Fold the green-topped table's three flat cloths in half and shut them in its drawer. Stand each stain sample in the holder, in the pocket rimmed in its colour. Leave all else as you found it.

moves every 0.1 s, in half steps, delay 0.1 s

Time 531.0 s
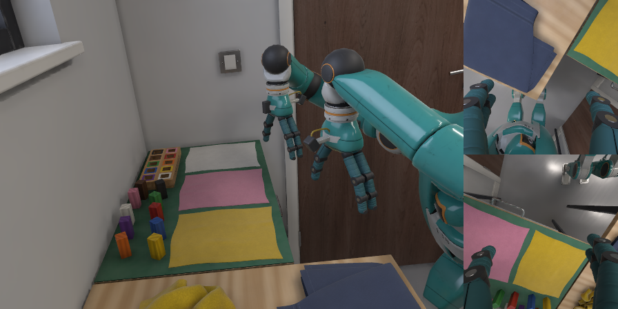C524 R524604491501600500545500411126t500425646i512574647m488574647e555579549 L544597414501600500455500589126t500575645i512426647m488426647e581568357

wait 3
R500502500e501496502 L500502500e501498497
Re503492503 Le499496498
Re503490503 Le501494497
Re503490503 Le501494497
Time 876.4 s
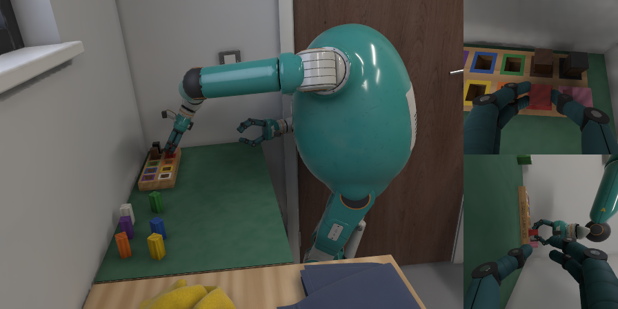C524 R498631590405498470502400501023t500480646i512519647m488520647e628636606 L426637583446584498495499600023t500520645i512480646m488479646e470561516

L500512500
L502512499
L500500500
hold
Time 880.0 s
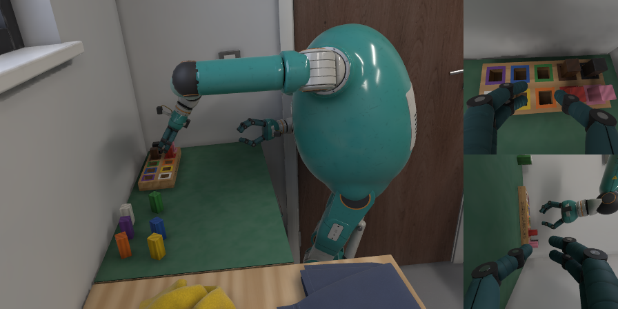C524 R497631590405498470502400501023t500480646i512519647m488520647e628636606 L427627566446584505508499600037t500528646i512473646m488473647e467552493

L502502403500522500500
L502502403497520499500e527476400
L501500404498520501500e534474405
L501500406500520500500
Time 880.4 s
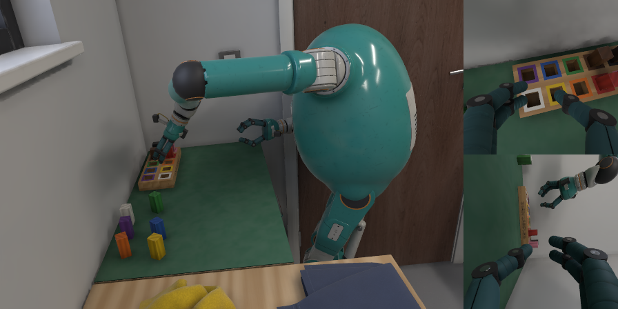C524 R498631590405498470502400501023t500480646i512519647m488520647e628636606 L428627543447584514525500597037t500528646i512473646m488473647e471549470

L501500404499520498500
L500502402499522498500
L501500404500522500500
L502500403500520500500
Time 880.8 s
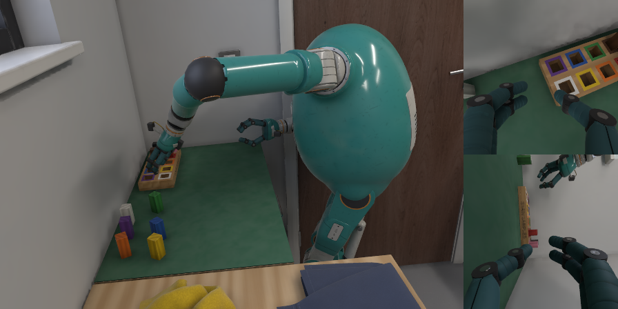C524 R498631590405498470502400501023t500480646i512519647m488520647e628636606 L428627522450584522540500592038t500528646i512473646m488473647e481544451

L501502406500520500500
L499506411500518500500
L500514424500516500500
L501530452500512500500
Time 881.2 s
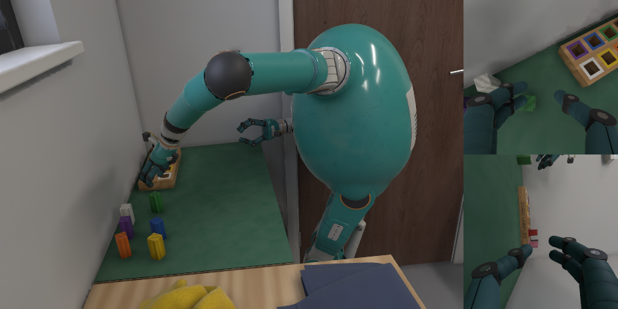C524 R498631590405498470502400501023t500480646i512519647m488520647e628636606 L429628503453584529552500585038t500528646i512473646m488473647e494540437

L500546478
L498550496e483512511
L497542499
L500528500
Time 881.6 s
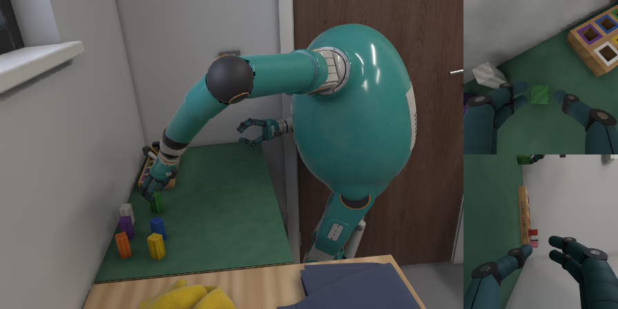C524 R497631590405498470502400501023t500480646i512519647m488520647e628636606 L429637499455584531556500583038t500528646i512473646m488473647e495542436

L502520499
hold
L500502500
L500500500
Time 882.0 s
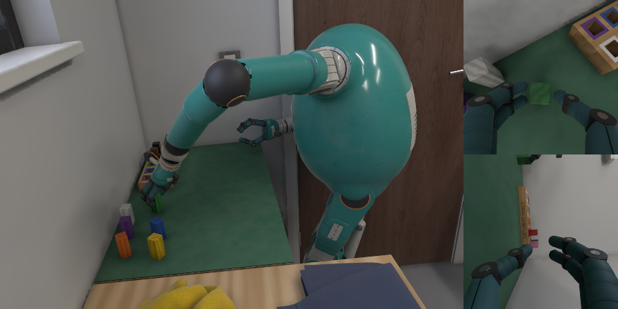C524 R498631590405498470502400501023t500480646i512519647m488520647e628636606 L429641499455584530555500583038t500528646i512473646m488473647e493544437

hold
Lt500496500i500504500m500504500
L498500501498502501500t500495500m500505500
Lt500495500i500504500m500505500
L497500499t500495500i500504500m500505500
Lt500495500i500504500m500505500
Lt500495500i500504500m500505500
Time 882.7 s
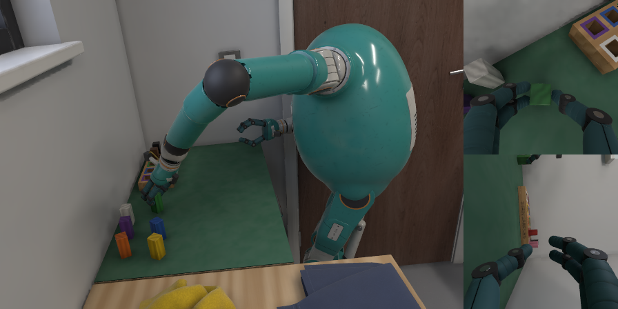C524 R498631590405498470502400501023t500480646i512519647m488520647e628636606 L428641499455584530556501583027t500522646i512478646m488478647e493544437

Lt500497499i500501500m500502499
Lt500493497i500505498m500505498
Lt500488495i500508497m500509497
Lt500487495i500510497m500510497
Lt500487495m500511496
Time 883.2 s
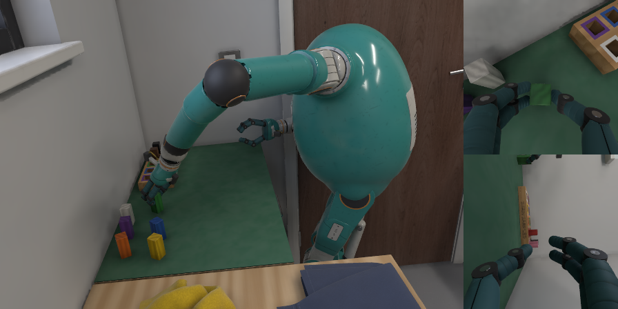C524 R497631590405498470502400501023t500480646i512519647m488520647e628636606 L428641498455584530556501583024t500520645i512479646m488480647e493544437

hold
hold
L500492500m500510497
L500482500
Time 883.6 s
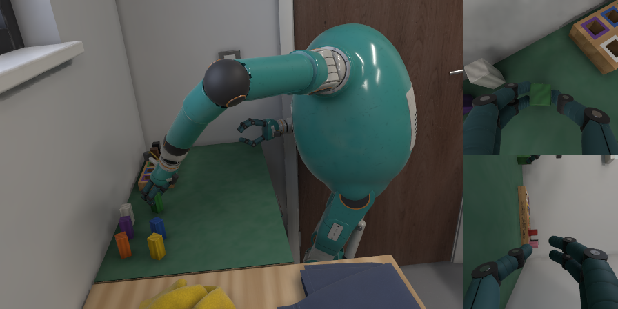C524 R498631590405498470502400501023t500480646i512519647m488520647e628636606 L428641498455584530556501583023t500520645i512480646m488480646e493544437

L500470500
L503462501
L499450503
L498444510
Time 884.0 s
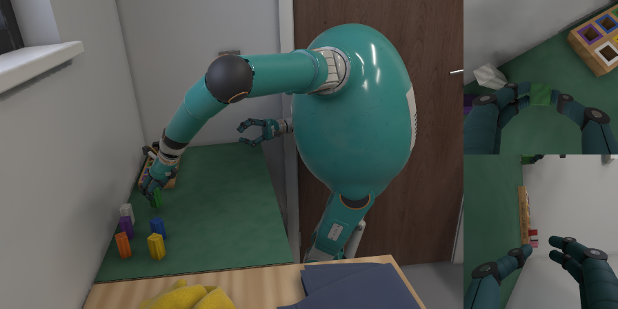C524 R497631590405498470502400501023t500480646i512519647m488520647e628636606 L428635499455584530556501583023t500520645i512480646m488480646e495541436

L494454533500492500500
L489472557500484500500
L483488579500480500500
L481494588500478500500e440512563
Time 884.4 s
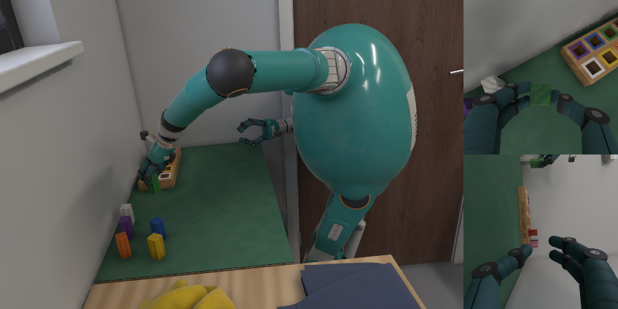C524 R498631590405498470502400501023t500480646i512519647m488520647e628636606 L428626503454584528553501585023t500520645i512480646m488480646e494539437

L482498590500478500500e437512572
L482498590500476500500
L483498592500476500500
L483496592500478500500
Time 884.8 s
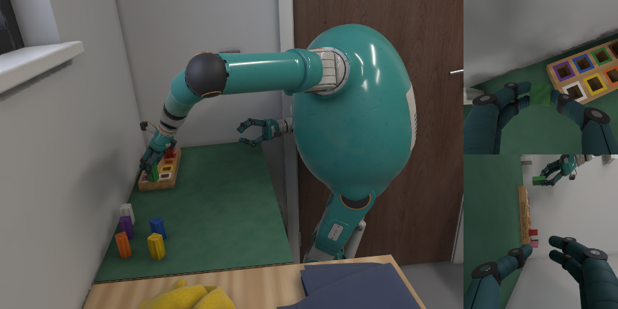C524 R498632590405498470502400501023t500480646i512519647m488520647e628636605 L423625524450584519536501593023t500520645i512480646m488480646e481542452

L483500592500478500500
L482500590501476502500
L482498590501476502500e469514602
L482498590500478500500e477512605
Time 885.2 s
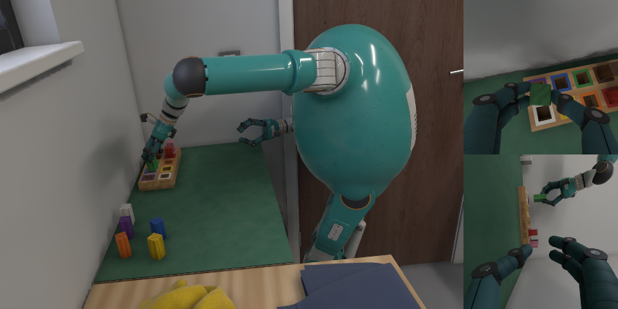C524 R497631590405498470502400501023t500480646i512519647m488520647e628636605 L419625543447584510520501598023t500520645i512480646m488480646e471547471

L481498588500478500500e484514607
L483502583500478500500
L488506568501482502500
L491512551501488502500
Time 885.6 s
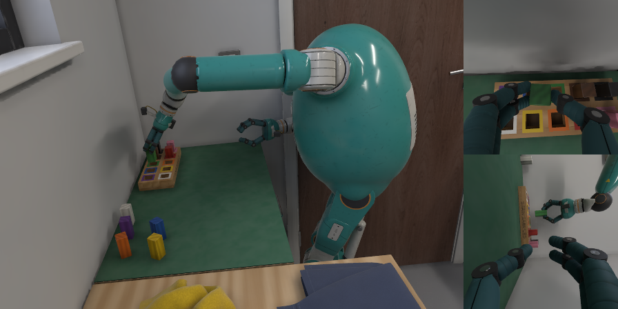C524 R497631590405498470502400501023t500480646i512519647m488520647e628636606 L415625559446584502505501600023t500520645i512480646m488480646e467550494

L494520531500492500500
L495526515
L498524505
L500516500
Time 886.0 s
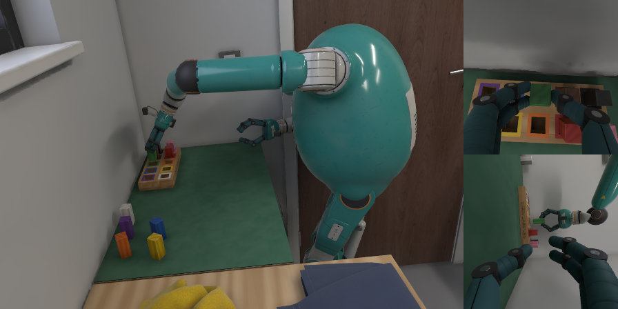C524 R498631590405498470502400501023t500480646i512519647m488520647e628636606 L413629569446584497496501600023t500520645i512480646m488480646e468554504

L500508500
hold
hold
hold
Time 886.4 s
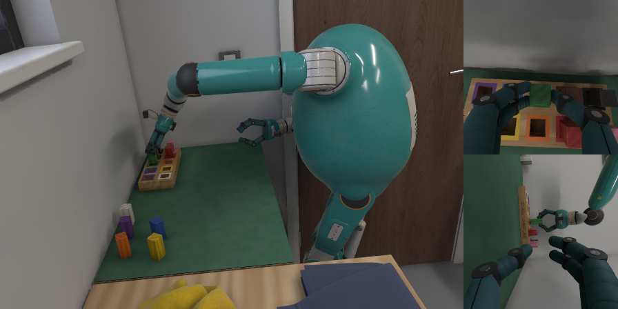C524 R497631590405498470502400501023t500480646i512519647m488520647e628636606 L413631569446584497497501600023t500520645i512480646m488480646e468555505

hold
L499504498501500502500
L498508496
L499508498
L500508500
L500510500
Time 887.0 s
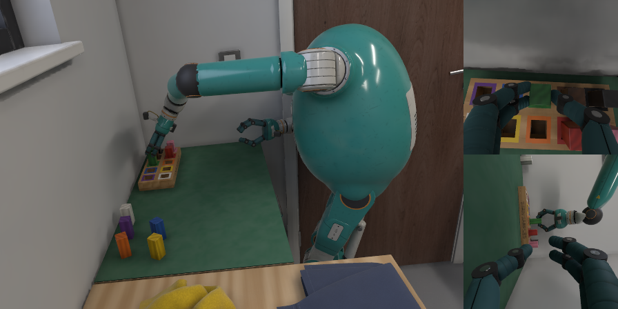C524 R497631590405498470502400501023t500480646i512519647m488520647e628636606 L413632569445584498497500600023t500520645i512480646m488480646e467556504

L500512500
L500510500
L500510500
L500510500
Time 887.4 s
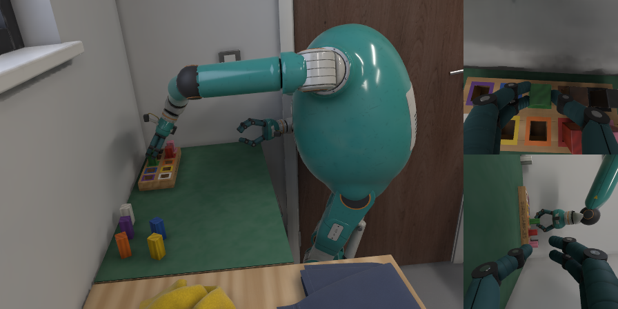C524 R498631590405498470502400501023t500480646i512519647m488520647e628636606 L413635569445584498497501600023t500520645i512480646m488480646e468558505

L500512500
L500512500
L500512500
L500510500
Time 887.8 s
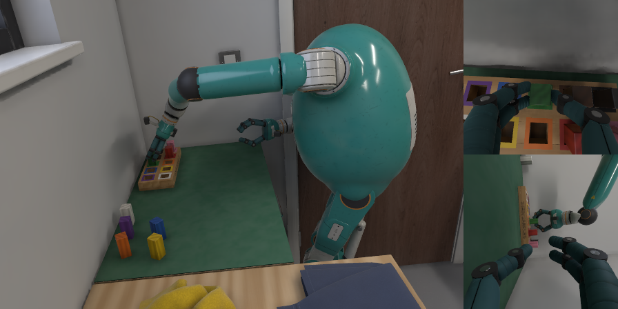C524 R498631590405498470502400501023t500480646i512519647m488520647e628636606 L413637569445584498497500600023t500520645i512480646m488480646e468559505

L500510500
L500512500
L500514500
L500500500
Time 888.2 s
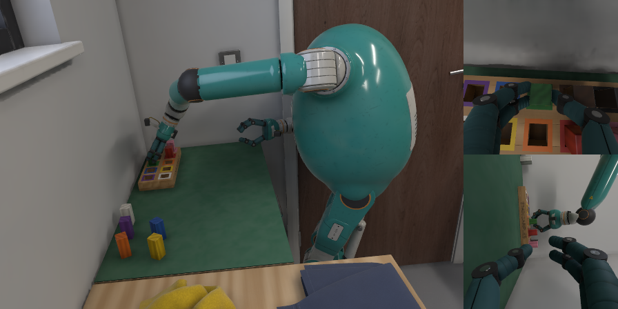C524 R498631590405498470502400501023t500480646i512519647m488520647e628636606 L413638569445583498497500600023t500520645i512480646m488480646e468560506

Lt500489497i500510497m500511497
L499500498
hold
hold
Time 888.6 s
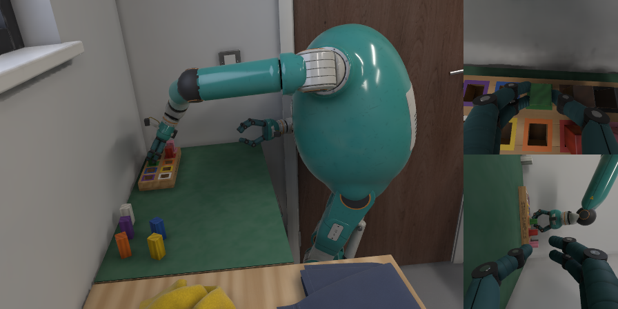C524 R498631590405498470502400501023t500480646i512519647m488520647e628636606 L413638569445584498497500600023t500520645i512480646m488480646e468560506

hold
Lt500493497i500505498m500506498
Lt500499500i500501500m500501500
Lt500501500i500499500m500499500
Lt500502500i500497500m500497500
Lt500503500i500496500m500496500
Lt500506500i500494500m500495500
Li500496500m500496500
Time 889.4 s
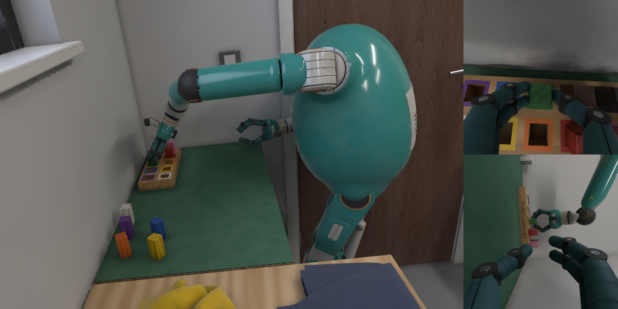C524 R498631590405498470502400501023t500480646i512519647m488520647e628636606 L413638569445584498497500600029t500523646i512477646m488477647e468560505

Lt500503500
hold
R500500500 L500500500m500499500
Lt500501500
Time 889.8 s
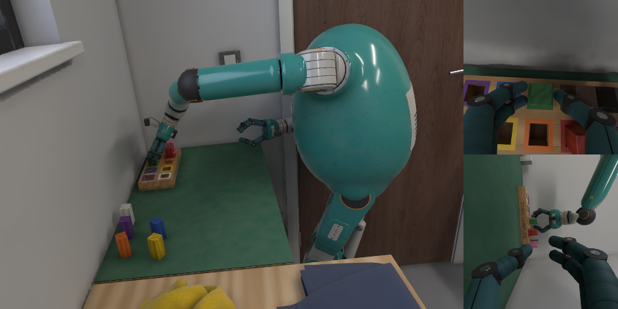C524 R498631590405498470502400501023t500480646i512519647m488520647e628636606 L413638569445584498497500600037t500527646i512473646m488474647e468560505

L501500497
hold
hold
L499500498
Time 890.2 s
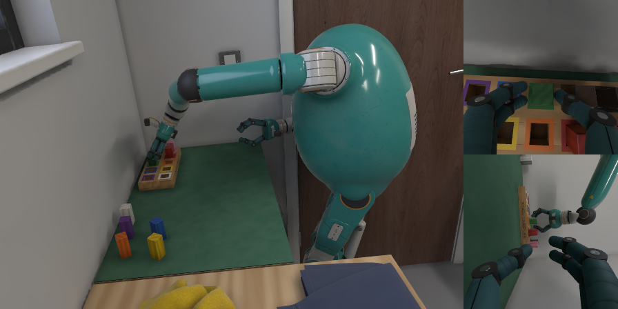C524 R498631590405498470502400501023t500480646i512519647m488520647e628636606 L413638569445584498497500600038t500528646i512473646m488473647e468560505

hold
hold
hold
L500492500
L500482500
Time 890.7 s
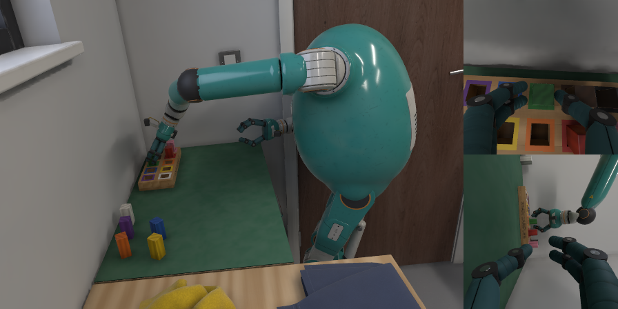C524 R498631590405498470502400501023t500480646i512519647m488520647e628636606 L413638568445584498497500600038t500528646i512473646m488473647e468560505

L500468500
L501462497
L505460485500496500500
L507466466500492500500
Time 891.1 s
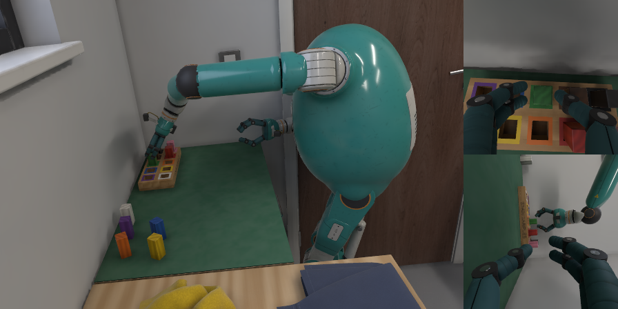C524 R497631590405498470502400501023t500480646i512519647m488520647e628636606 L413633568445584498497500600038t500528646i512473646m488473647e467556503

L511480439500486500500
L517492417500482500500
L521500406500480500500
L521502406499480498500
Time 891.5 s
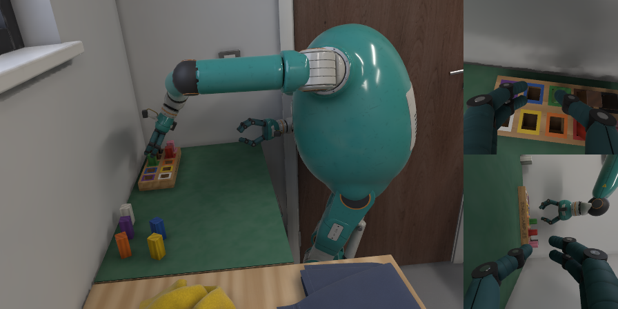C524 R498631590405498470502400501023t500480646i512519647m488520647e628636606 L415627556445583493487500599038t500528646i512473646m488473647e467552493

L520502404499478498500
L519502407500478500500
L519500407500478500500e515484437
L521502406499480498500e519482438
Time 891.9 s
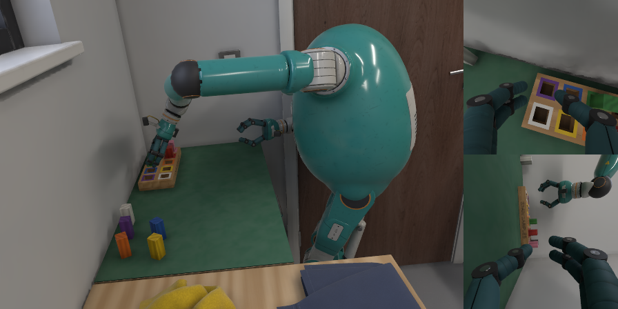C524 R498631590405498470502400501023t500480646i512519647m488520647e628636606 L420627536447583485472500596038t500528646i512473646m488473647e469549478

L521500406499480498500
L520502404500478500500
L518502405500478500500
L518500405500478500500
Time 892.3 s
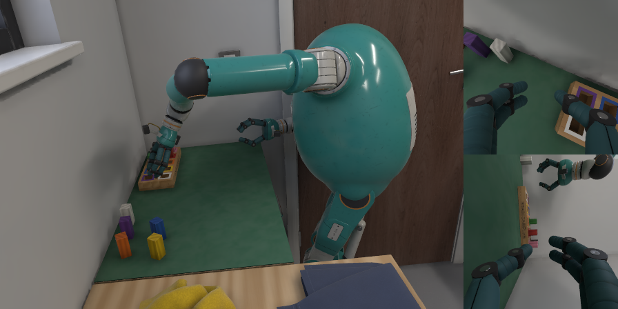C524 R497631590405498470502400501023t500480646i512519647m488520647e628636606 L424627518450584478460500592038t500528646i512473646m488473647e474546464

L520500404499478498500
L521500406499480498500
L519500407500480500500
L518500405500478500500
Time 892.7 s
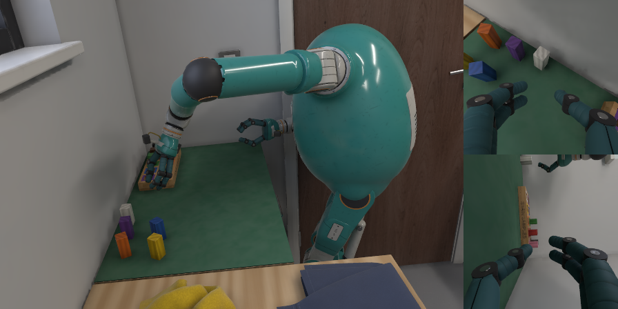C524 R498631590405498470502400501023t500480646i512519647m488520647e628636606 L429627495455584469444500583038t500528646i512473646m488473647e481544451

L518500405500478500500
L519502407500480500500
L518506414500482500500
L516512424500482500500
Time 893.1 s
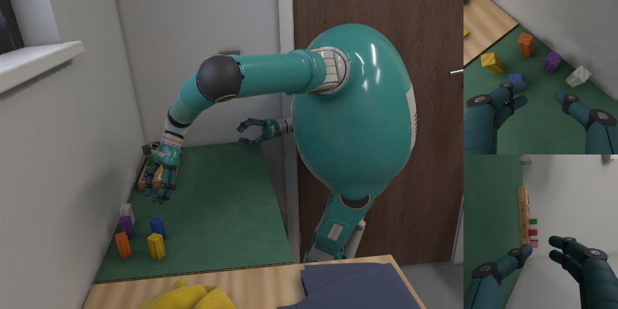C524 R498631590405498470502400501023t500480646i512519647m488520647e628636606 L434627475460584463432500573038t500528646i512473646m488473647e490542440

L511528450500488500500e512500488
L505544476e493508505
L500548496
L499542498
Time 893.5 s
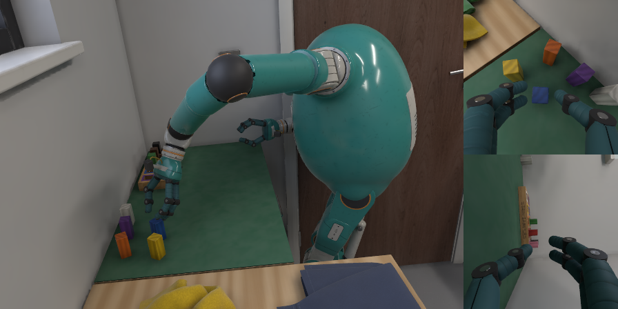C524 R498631590405498470502400501023t500480646i512519647m488520647e628636606 L436633463463584460426500567038t500528646i512473646m488473647e494542437

L502534499
L500520500
hold
hold
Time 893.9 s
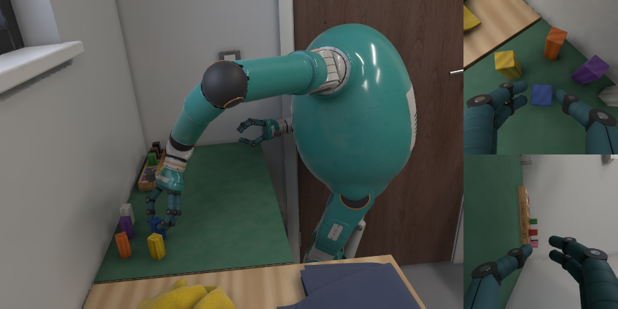C524 R498631590405498470502400501023t500480646i512519647m488520647e628636606 L436640463463584460426500567038t500528646i512473646m488473647e491545438

hold
Lt500494500i500505500m500505500
L501500502499500498500
Lt500494500m500505500
Lt500494500i500505500m500505500
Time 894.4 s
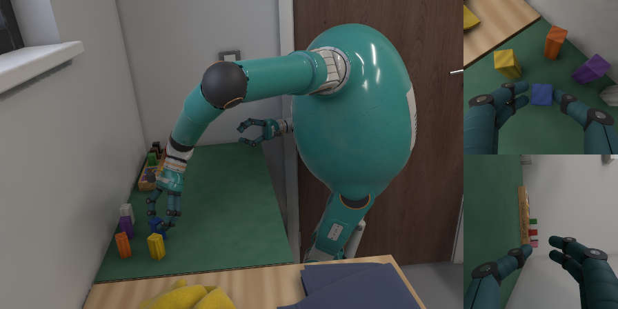C524 R498631590405498470502400501023t500480646i512519647m488520647e628636606 L436640463463584460426500567031t500524646i512476646m488476647e491545438

Lt500494500i500505500m500505500
Lt500499500i500501500m500501500
Lt500495498i500503499m500504499
Lt500489495i500507497m500508497
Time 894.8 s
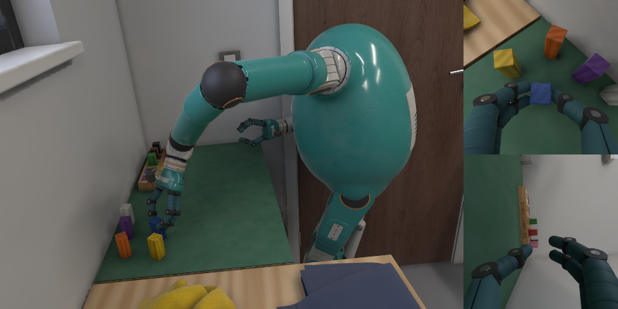C524 R498631590405498470502400501023t500480646i512519647m488520647e628636606 L436640463464584459426501567025t500521646i512479647m488479647e491545439

Lt500485494i500510497m500511496
Lt500487495
Lt500487495i500510497
hold
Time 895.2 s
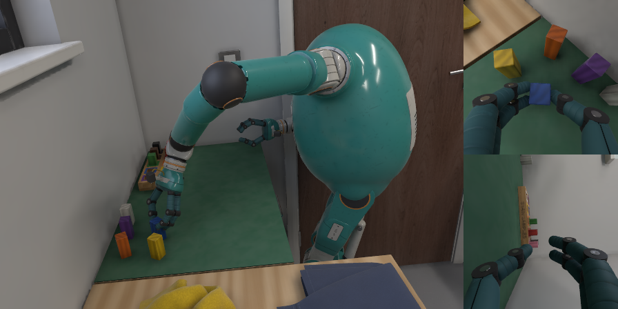C524 R498631590405498470502400501023t500480646i512519647m488520647e628636606 L436641463464584459426501567023t500520645i512479646m488480647e491545439

L500498500
L500492500
L500482500
L500470500
L501460502
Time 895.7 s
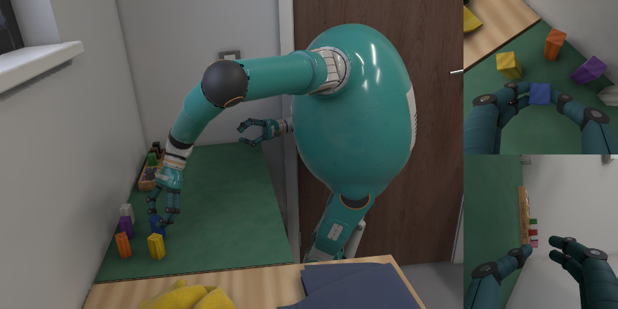C524 R497631590405498470502400501023t500480646i512519647m488520647e628636606 L436639463464584459426501567023t500520645i512479646m488480647e492544438

L500450504500502500500
L497448512500504500500
L491458534500508500500
L486476560500514500500
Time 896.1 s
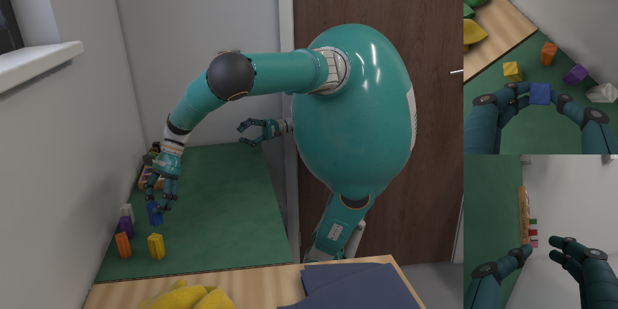C524 R498631590405498470502400501023t500480646i512519647m488520647e628636606 L436628465463584460427500569023t500520645i512479646m488480647e495540436

L480488580500520500500
L478496587500522500500e458506544
L479498589500522500500
L479498589498522501500
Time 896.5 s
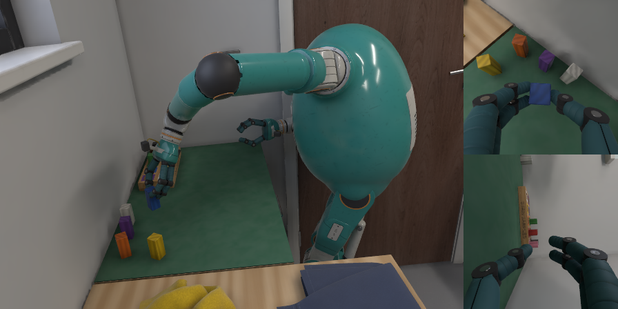C524 R498631590405498470502400501023t500480646i512519647m488520647e628636606 L432626482457584466438500579023t500520645i512479646m488480647e489541442

L479498589500522500500
L479500589500522500500
L479500589501522502500
L480500591501522502500
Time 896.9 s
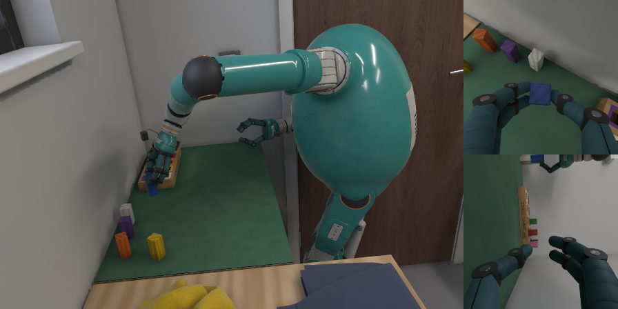C524 R497631590405498470502400501023t500480646i512519647m488520647e628636606 L427625499453584472450501587023t500520645i512479646m488480647e480544453

L477498590500522500500e470504558
L477498590500522500500
L479498589500522500500
L479500589500524500500
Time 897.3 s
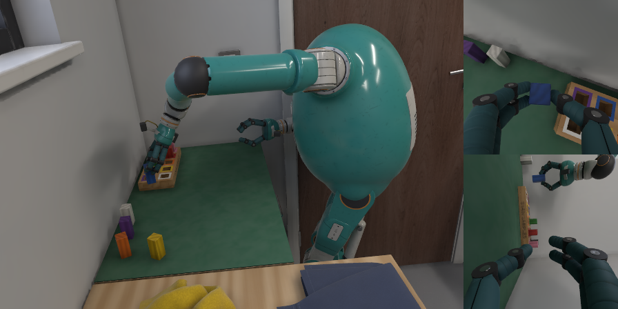C524 R497631590405498470502400501023t500480646i512519647m488520647e628636605 L422625521449584481467501594023t500520645i512479646m488480647e473545465

L478498587501524502500
L478498587501522502500
L478498587500522500500
L481500584500520500500
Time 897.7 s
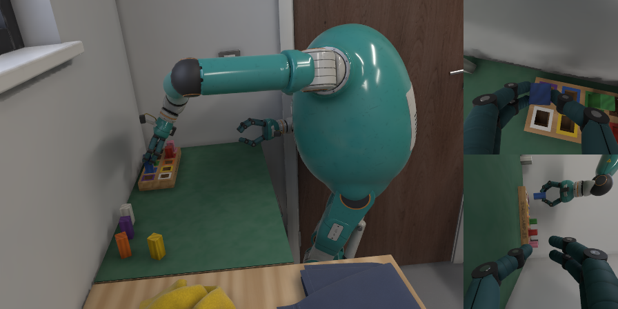C524 R498631590405498470502400501023t500480646i512519647m488520647e628636605 L417625540446584490483501599023t500520645i512479646m488480647e469548478

L484504570501518502500
L488510553501514502500
L492518532500508500500e496508528
L496524517502504499500e499508518
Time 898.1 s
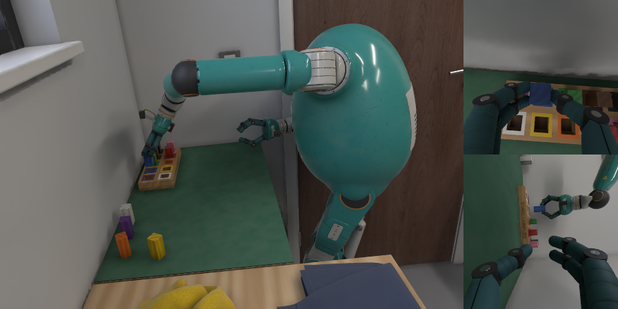C524 R498631590405498470502400501023t500480646i512519647m488520647e628636605 L414627554445584496495501600023t500520645i512479646m488480647e467551489

L499522507
L498514501
hold
L500502500
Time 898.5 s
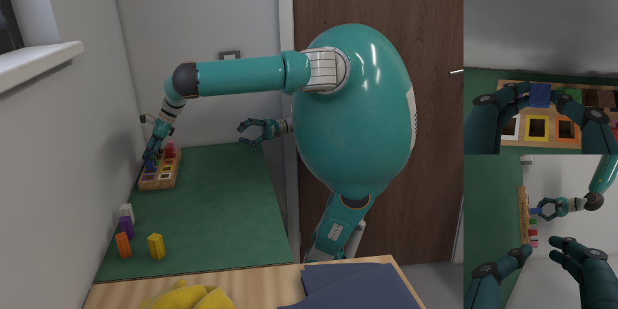C524 R497631590405498470502400501023t500480646i512519647m488520647e628636606 L413631555446584497496500600023t500520645i512479646m488480647e467553491

hold
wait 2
L499504498498500501500
L499508498
L501510497499498498500
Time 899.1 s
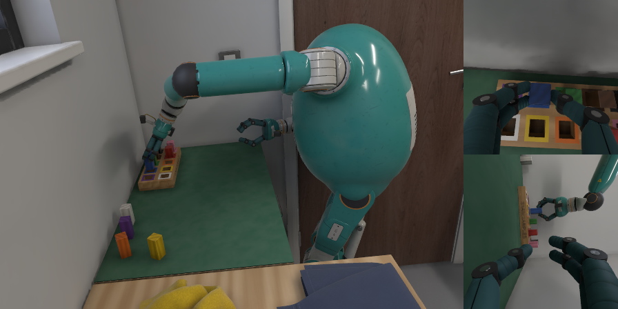C524 R498631590405498470502400501023t500480646i512519647m488520647e628636606 L413631555445584497496500600023t500520645i512479646m488480647e467553492

L499508498
L500508500500500500500
L500510500
L500512500
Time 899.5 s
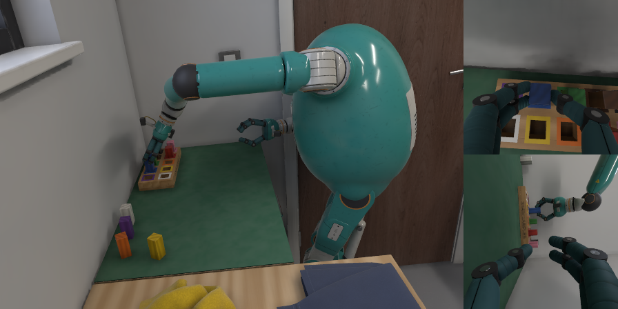C524 R498631590405498470502400501023t500480646i512519647m488520647e628636606 L413633555446584497495501600023t500520645i512479646m488480647e467554492

L500512500
L500512500
L500510500
L500510500
